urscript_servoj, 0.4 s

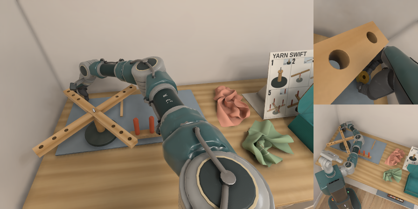R joints 85 45 -102 46 110 -40 -20, 727 -373 29, 1 0 -100, 97 23 1, 22, tips 15 28 124, 24 64 125, 6 65 125, -10 41 61, -21 39 55. Torso joints 608. Base. Head -58 43. Camera 98 -75 554, 38 -62 -69, -85 -53 0
servoj([1.4815, 0.7861, -1.7863, 0.8083, 1.9256, -0.6935, -0.3406])
rq_move(197)
set_thumb([0.015, 0.028, 0.124])
set_index([0.024, 0.064, 0.125])
set_middle([0.006, 0.065, 0.125])
set_ring([-0.010, 0.041, 0.061])
set_little([-0.021, 0.039, 0.055])
set_torso([0.608])
set_base([0.000, 0.000, 0.0000])
set_head([-1.0130, 0.7519])

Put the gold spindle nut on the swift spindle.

servoj([1.5363, 0.8080, -1.7867, 0.8482, 1.8930, -0.7371, -0.3002])
rq_move(235)
set_thumb([0.016, 0.045, 0.119])
set_index([0.023, 0.056, 0.123])
set_middle([0.006, 0.057, 0.122])
set_ring([-0.010, 0.042, 0.057])
set_little([-0.021, 0.040, 0.052])
set_base([0.000, 0.000, 0.0002])
